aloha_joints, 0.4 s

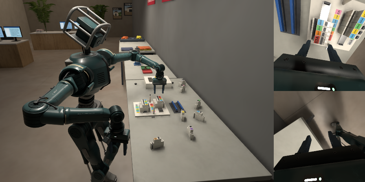R joints 109 91 -120 120 -96 81 -61, 331 -413 145, -1 -1 -100, -100 0 1, 58. L joints 85 60 -96 96 -93 79 -38, 472 323 131, 0 -2 -100, -96 -27 1, 58. Torso joints 486. Base. Camera 538 -1011 752, -17 89 -42, 98 19 0
[1.484, 1.041, -1.682, 1.669, -1.614, 1.379, -0.666, 0.53, 1.902, 1.587, -2.097, 2.090, -1.674, 1.414, -1.062, 0.53, 0.486, 0.000, 0.000, 0.000]

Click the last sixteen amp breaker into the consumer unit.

[1.484, 1.042, -1.682, 1.670, -1.615, 1.378, -0.666, 0.53, 1.903, 1.588, -2.097, 2.092, -1.675, 1.415, -1.062, 0.53, 0.486, -0.011, 0.017, -0.075]
